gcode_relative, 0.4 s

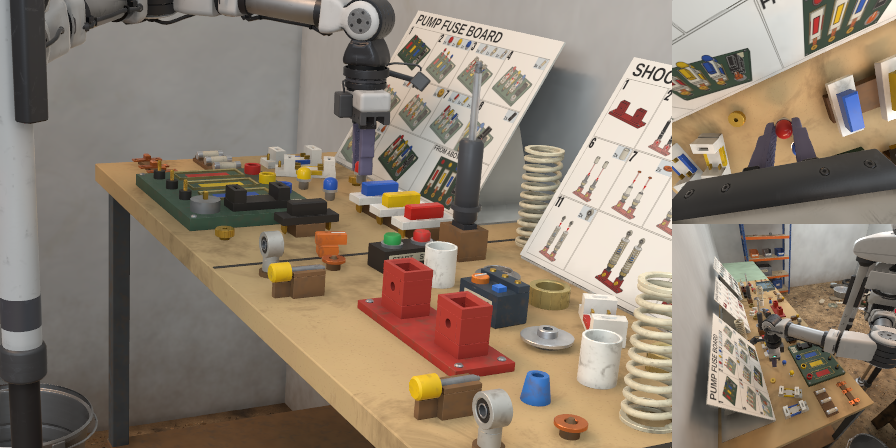R 675 -313 822, 1 -2 -100, -69 -73 0, 22. Base. Camera -802 -1135 1208, 83 48 -28, 52 -85 6

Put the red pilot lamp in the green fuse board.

G91 G1 X-24.6 Y85.1 Z26.3 A0.0 B0.0 C0.0 S0.1
